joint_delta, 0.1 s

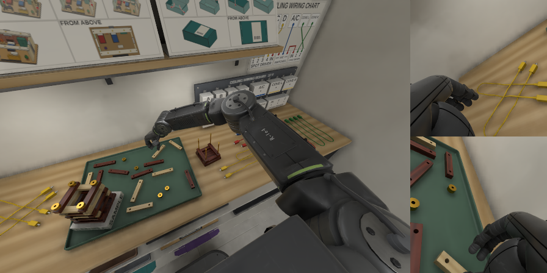R joints 92 14 -118 67 95 -30 12, 634 2 57, 0 -1 -100, 73 68 -1, 21, tips 13 22 105, 20 56 106, 6 57 105, -8 34 55, -18 33 50. L joints 36 116 -48 114 89 -40 29, 402 521 203, 0 0 -100, -97 -26 0, 81, tips 13 10 103, 18 -89 104, 3 -90 105, -11 -90 102, -24 -88 86. Torso joints 709. Base. Head -25 44. Camera 128 -32 563, 65 -31 -69, -42 -91 0

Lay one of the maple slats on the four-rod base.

R501493491496493508518499i500500500m500499500r500500500l500500500 L500500501500502499499500t500500500 B500500500
